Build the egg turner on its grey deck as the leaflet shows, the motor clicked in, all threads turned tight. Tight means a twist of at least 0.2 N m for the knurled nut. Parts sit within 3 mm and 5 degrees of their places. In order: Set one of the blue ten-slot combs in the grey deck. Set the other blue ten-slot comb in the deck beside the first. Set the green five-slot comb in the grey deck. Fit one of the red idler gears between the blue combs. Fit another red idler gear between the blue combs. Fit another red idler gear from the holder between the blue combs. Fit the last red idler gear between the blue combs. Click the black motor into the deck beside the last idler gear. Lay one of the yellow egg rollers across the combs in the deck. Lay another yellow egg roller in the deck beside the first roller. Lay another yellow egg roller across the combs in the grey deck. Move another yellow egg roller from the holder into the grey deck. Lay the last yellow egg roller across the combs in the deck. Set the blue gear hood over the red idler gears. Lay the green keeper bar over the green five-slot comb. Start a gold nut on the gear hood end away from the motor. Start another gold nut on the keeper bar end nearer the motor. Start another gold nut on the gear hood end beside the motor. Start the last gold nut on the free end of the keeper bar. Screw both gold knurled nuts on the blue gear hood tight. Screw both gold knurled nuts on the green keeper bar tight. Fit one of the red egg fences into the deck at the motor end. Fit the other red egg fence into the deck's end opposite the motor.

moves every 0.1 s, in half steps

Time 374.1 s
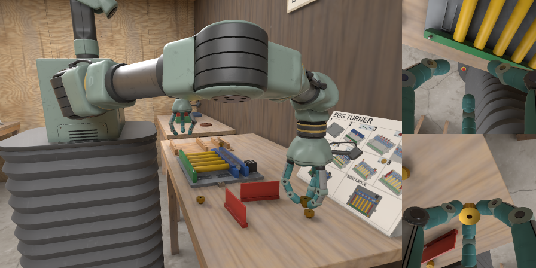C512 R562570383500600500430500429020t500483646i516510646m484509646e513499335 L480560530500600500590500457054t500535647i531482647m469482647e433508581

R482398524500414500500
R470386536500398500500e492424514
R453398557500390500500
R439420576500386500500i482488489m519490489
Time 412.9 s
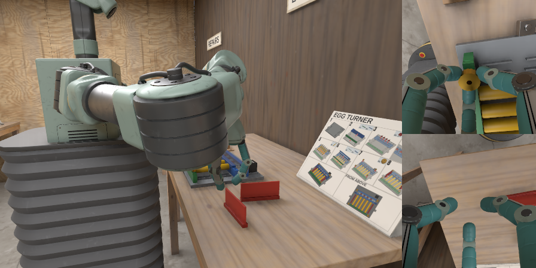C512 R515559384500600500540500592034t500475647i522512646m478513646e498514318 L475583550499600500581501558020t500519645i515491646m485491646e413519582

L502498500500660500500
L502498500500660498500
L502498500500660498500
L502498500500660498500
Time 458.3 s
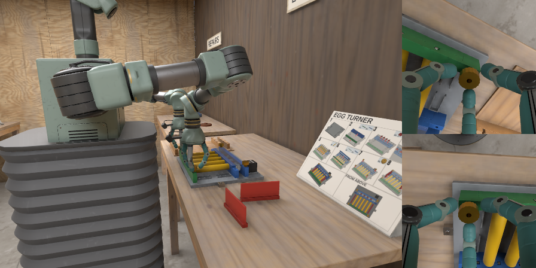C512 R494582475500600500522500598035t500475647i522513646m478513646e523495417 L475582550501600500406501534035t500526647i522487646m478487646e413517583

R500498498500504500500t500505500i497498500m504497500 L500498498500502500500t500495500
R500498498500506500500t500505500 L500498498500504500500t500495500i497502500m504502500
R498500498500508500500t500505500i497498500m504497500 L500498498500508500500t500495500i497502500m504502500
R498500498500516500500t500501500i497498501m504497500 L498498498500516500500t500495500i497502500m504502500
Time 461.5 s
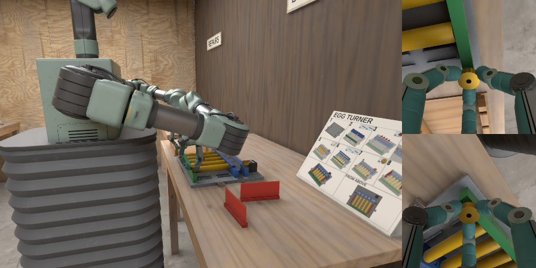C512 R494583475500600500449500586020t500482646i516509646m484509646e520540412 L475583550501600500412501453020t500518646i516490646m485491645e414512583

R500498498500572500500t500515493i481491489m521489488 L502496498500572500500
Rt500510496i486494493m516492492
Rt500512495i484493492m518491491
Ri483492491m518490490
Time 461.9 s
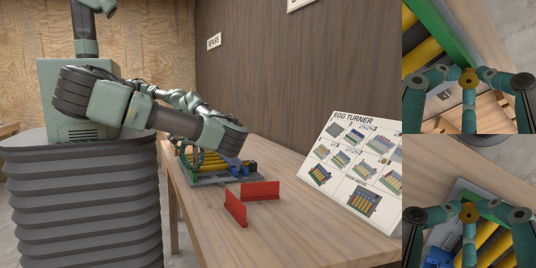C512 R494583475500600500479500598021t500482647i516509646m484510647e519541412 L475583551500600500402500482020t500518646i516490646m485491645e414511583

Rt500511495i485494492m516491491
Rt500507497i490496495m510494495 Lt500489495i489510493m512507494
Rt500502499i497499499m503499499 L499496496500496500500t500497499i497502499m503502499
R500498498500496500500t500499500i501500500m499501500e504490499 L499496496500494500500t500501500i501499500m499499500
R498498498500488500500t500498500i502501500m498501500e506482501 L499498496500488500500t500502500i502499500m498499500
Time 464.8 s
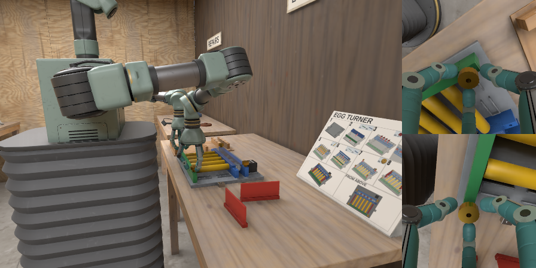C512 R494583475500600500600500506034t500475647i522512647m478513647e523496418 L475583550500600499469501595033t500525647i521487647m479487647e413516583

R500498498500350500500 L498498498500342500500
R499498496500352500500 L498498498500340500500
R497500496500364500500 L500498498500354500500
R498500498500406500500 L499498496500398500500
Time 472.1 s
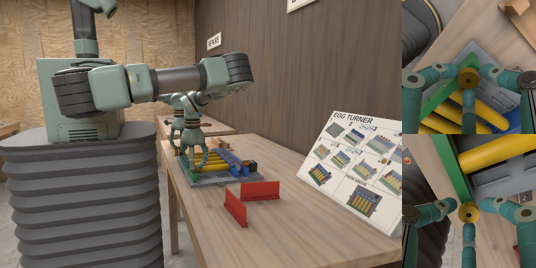C512 R494583475500600500587500450034t500475646i522513646m478512646e523499417 L475583550500600499495501600033t500525646i521488647m479487647e413516583

R500500498500350500500 L498498498500340500500
R498500498500350500500 L498498498500340500500
R498498498500350500500 L498498498500340500500
R500498498500350500500 L500498498500348500500
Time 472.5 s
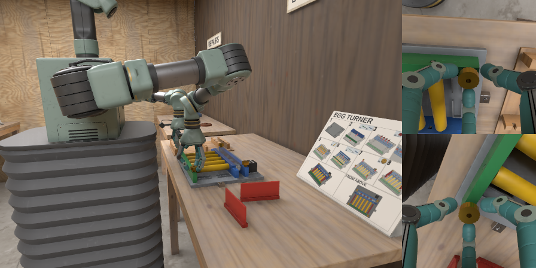C512 R494583475500600500595500531034t500475646i522513646m478512646e522494419 L475583550501600499419501559033t500525646i521488647m479487647e412517583

R500498498500350500500 L499498496500390500500
R500498498500358500500 L499498496500438500500
R498498498500396500500
hold
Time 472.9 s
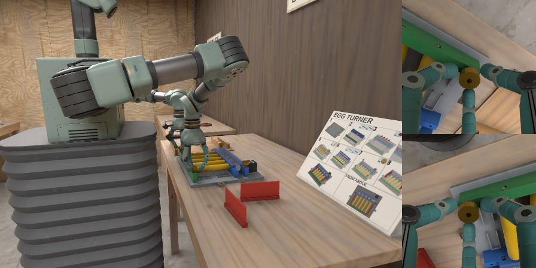C512 R494583475500600500551500586034t500475646i522513646m478512646e520489420 L475583550501600500403501526033t500525646i521488647m479487647e413518583

hold
hold
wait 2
Rt500503500i497498500m504498500 Lt500496500i496502500m504503500
R499498496500502500500 L498498498500502500500
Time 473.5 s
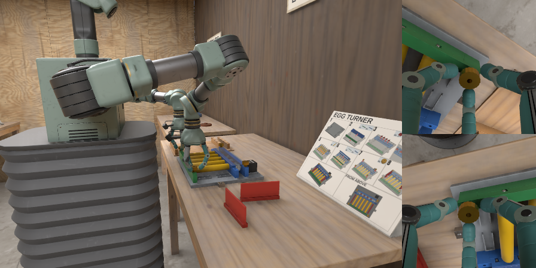C512 R494583475500600500547500588033t500475646i521512646m479512647e520489421 L475583550501600499403501525032t500525646i521488647m479488647e413518583

R499498496500506500500t500503500i497498500m504498500 L498498498500506500500t500496500i496502500m504503500
R499498496500508500500t500503501i496498500m504497500 L498498498500508500500t500496500i496503500m505503500
R498500498500516500500t500503501m504498500 L500498498500516500500t500496500i496503500
R498500498500528500500t500504500i496498500m504497500 L500498498500528500500t500501500i499501500m501500500
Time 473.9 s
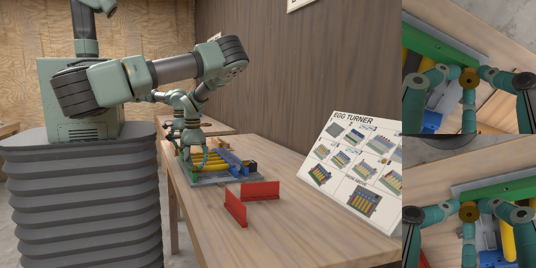C512 R494583475500600500550500586025t500479647i518510647m483510647e520489420 L475583550501600499404501529023t500520647i517490647m483491647e412517583

R498500498500568500500t500505500i501500500m500500499e508520490 L500498498500568500500t500495498i492505496m508504496e506492501
R498498498502608500500t500504498i496497498m505497497 L500498498502608500500t500488494i484509491m515508491
R500500498502638500500t500509496i488493494m513492493 L498498498502638500500t500486493i483511489m517509489
R500498498502652500500t500514492i480490489m520487488 L498498498500652500500m516509491
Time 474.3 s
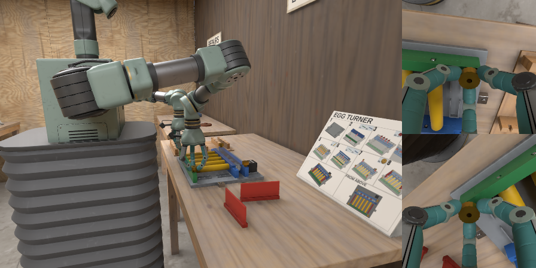C512 R494583475500600500585500553022t500481647i517509646m484510646e522492419 L475583550501600499429501571021t500519646i516490646m485492646e413516583

R498498498500656500500t500513494i482492491m518488490 L498496498500656500500t500487494m516509491
R498498498500658500500t500511495i485493492m515490492 L498496498500658500500t500487494i483512489m517509490
R498498498500658500500t500512494i483492491m517489490 L500496498500658500500t500486493i481513488m519510489
R498498498500658500500t500514493i481491489m519488489 L500496500500658500500
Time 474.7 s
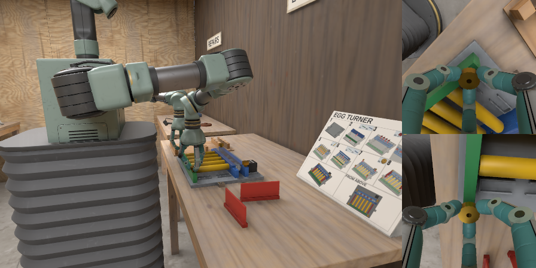C512 R494583475500600500595500469021t500481646i516509646m485509646e523498417 L475583550500600499509501600020t500519646i515490646m485492646e413516583

R500498498500658500500t500515493i480491489m520487488 L500496500500658500500
R500498498500658500500 L500496500500658498500e504488501
R500498498500658498500e508548486 L500496500500658498500
R500498498500658498500 L500496500500658498500
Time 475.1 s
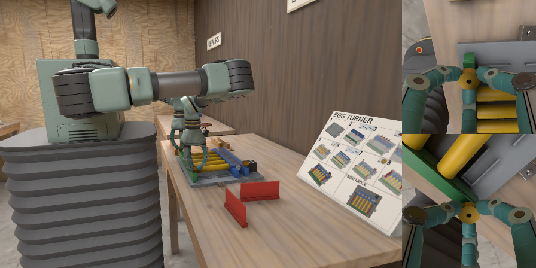C512 R494583475500600500537500407020t500482646i516509646m485509646e524504415 L475583550499600499582502557020t500519645i515490646m485491646e414515583

R500498498500658498500 L500496500502660498500
R500498498500658500500 L500496500502660498500
R500498498500658500500 L500496500500660498500i482514488
R500498498500660500500 L502496500500658500500
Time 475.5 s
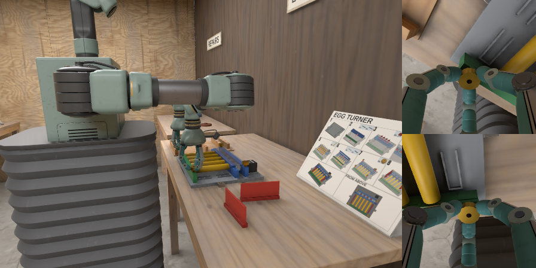C512 R494583475500600500452499412020t500482646i516509646m484509646e525513413 L475583550499600500596501473020t500519645i515490646m484492646e414513583

R500498498500660500500 L502496498500658500500
R498498498500658498500 L502496498500658498500
R498498498500658498500 L502496498500658498500
R498498498500658498500e491560497 L502496498500658498500
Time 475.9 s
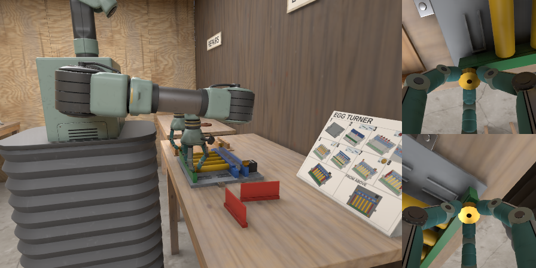C512 R494583475500600500402500482020t500482646i516509646m484509646e524521412 L475583550499600500541501409020t500519645i515490646m484492646e414513583

R500498498500658500500 L502496498500658498500
R500498498500658500500 L502496498500660500500
R500498498500658500500 L502496498500660500500i483514489
R498498498500658500500 L499496496500660500500e504490501
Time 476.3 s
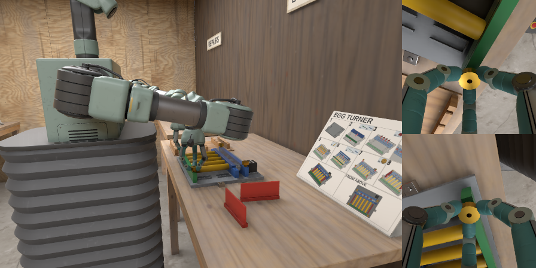C512 R494583475500600500423500564020t500482646i516509646m485509646e523531412 L475583551500600500455500411020t500519646i515491646m485492646e414512583

R498498498500658500500 L499496496500658498500
R498498498500650500500 L499496496500650498500
R498498498500608500500 L499496496500610500500
R498498498500562500500t500512494i483493491m517490490
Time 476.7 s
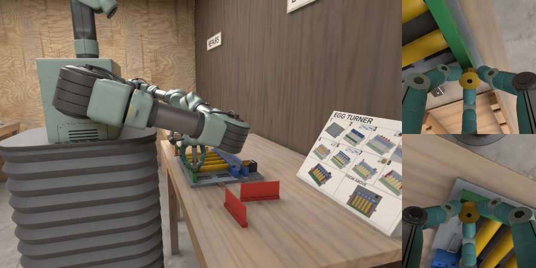C512 R494583475500600500495500600020t500482646i516509646m485509646e520539412 L475583550501600500404501472020t500519646i516491646m485492646e414511583

Rt500511495i485494493m516492492 L499496496500524500500
Rt500510495i486495493m515492492
hold
Rt500512495i484493492m516491491
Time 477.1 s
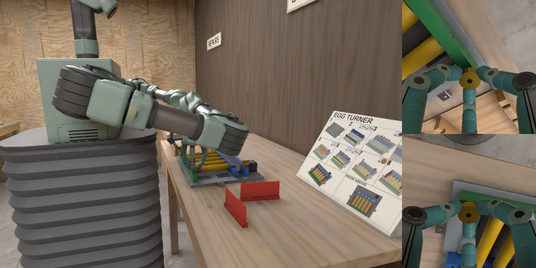C512 R494583475500600500505500600021t500481646i516509646m484509646e520540412 L475583550501600500402501482020t500520646i516491646m485492646e414511583

Rt500506497i492497496m509495496 Lt500492497i491507495m510505495
R499498496500496500500t500501500i500500501m501500500 L497496496500498500500t500499500i499500500m501500500
R499498496500492498500t500499500i501501500m499501500 L497496496500492500500t500501500i501499500m499499500
R499498496500486498500t500497500i502501500m498501500 L498498498500486500500t500503500i502499500m498499500
R500498498500460500500t500496499i503502499m497502499 L498498498500458500500t500503499i503499499m498499499
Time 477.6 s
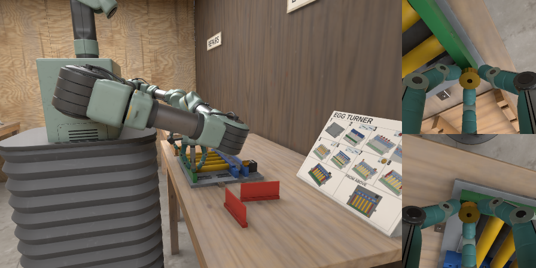C512 R494583475500600500500500600026t500479646i518510647m482510647e520539412 L475583550501600500403501478025t500522646i517490646m482490647e414511583

R498498498500418500500t500496500 L498498498500414500500
R500498498500380500500t500498500i503501500m497502500 L498498498500376500500t500500499i502499500
R497498496500358500500i502501500m497502500e520438496 L500498498500352500500t500500501i503498500m497498500
R497498496500352500500t500499500 L500498498500344500500t500500501
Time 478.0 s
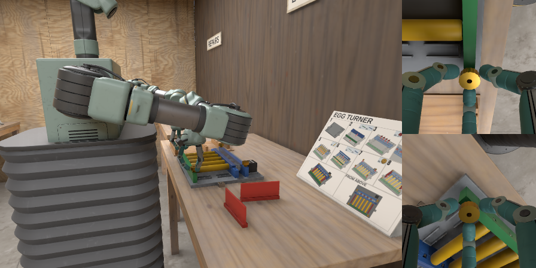C512 R494583475500600500441500580032t500476646i521512646m479512646e522533412 L475583550501600500437501423030t500523646i520489646m481489646e414512583

R497498496500350502500 L500498498500342500500t500501501i502499501m497498501
R498500498500350502500 L497498496500340500500
R500498498500348502500 L497498496500340500500t500501500e504498501
R500498498500348500500 L497498496500340500500
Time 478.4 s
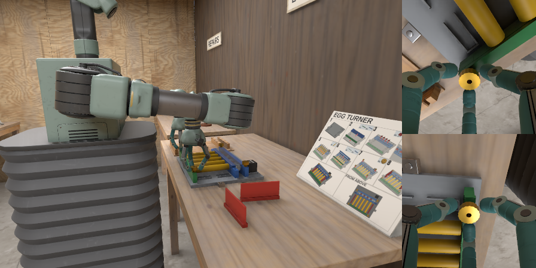C512 R494583475500600500400500509034t500475646i521512646m478513646e524523412 L475583550500600500520500402033t500524646i522488647m478488647e414513583

R500498498500348500500 L498498498500342500500
R497498496500348500500 L500498498500342500500
R498498498500348500500 L500498498500340500500
R499498496502348500500 L498498498500340502500
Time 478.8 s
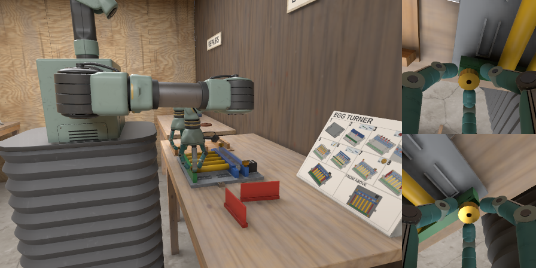C512 R494583475500600499427500431034t500475646i521512646m478513646e525514414 L475583550500600500588500453033t500525646i522488647m478488647e414513583

R500498498500348502500 L498498498500340502500
R499498496500348502500 L498498498500340500500
R498498498500348500500 L499498496502340500500
R498498498502348500500 L500498498502340500500
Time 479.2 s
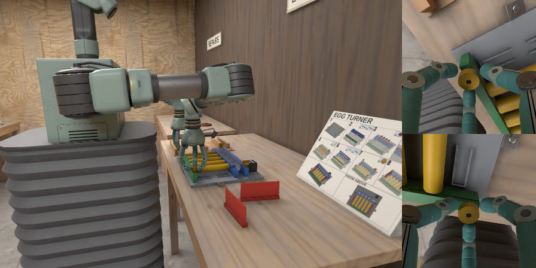C512 R494583475500600500503500400034t500475646i521512646m478513646e524506415 L475583550499600500592501539033t500525646i522488647m478488647e414514583

R498498498500348500500 L497498496500342500500
R499498496500348500500 L498498498500342500500
R499498496500348500500 L498498498500342500500
R499498496500348500500 L498498498500340500500e498498500
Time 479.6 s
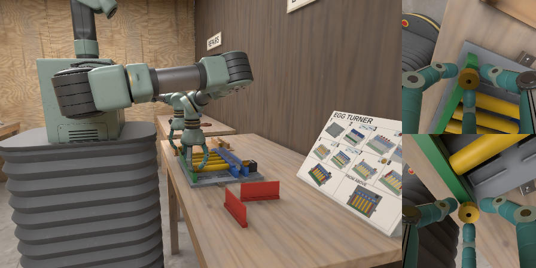C512 R494583475500600500577500436034t500475646i521512646m478513646e523499417 L475583550500600499528501596033t500525646i522488647m478488647e413516583

R498498498500348500500e495480507 L500498498500340500500
R500498498500348500500 L499498496500340500500
R500500498500348500500 L499498496500340500500
R500500498500348500500 L497498496500340500500
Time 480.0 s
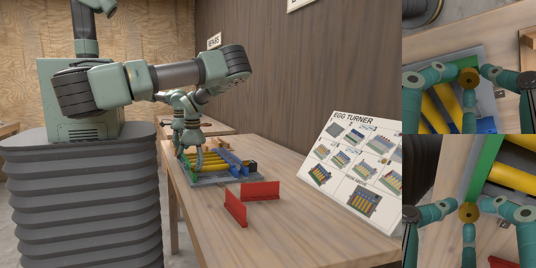C512 R494583475501600500599499516034t500475646i521512646m478513646e522495418 L475583550500600499443501582033t500525646i522488647m478488647e413516583

R497498496500348500500 L498498498500340500500
R497498496500348500500 L498498498500368500500
R497498496500348500500 L498498498500414500500
R500498498500374500500
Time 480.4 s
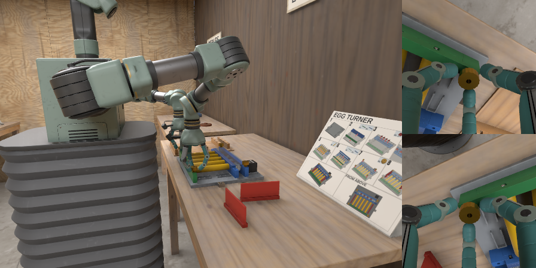C512 R494583475500600500554500584034t500475646i521512646m478513646e521490420 L475583550501600500404501528033t500525646i522488647m478488647e413517583

R500498498500418500500
hold
hold
hold
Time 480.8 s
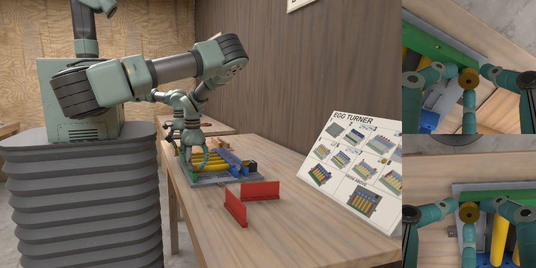C512 R494583475500600500531500595034t500475646i521512646m478513646e520488421 L475583550501600500403501525033t500525646i522488647m478488647e413517583

hold
Rt500503500i497499500m503498500 L500498498500502500500t500497500i496502500m504502500
R500500498500502500500t500504500 Lt500496500i495503500m505502500
R500500498500506500500t500504500i497498500m503498500 L500498498500506500500t500496500i495503500m505502500
R498500498500508500500t500504500i497498500m504498500 L500498498500508500500t500496501i495503500m505502500
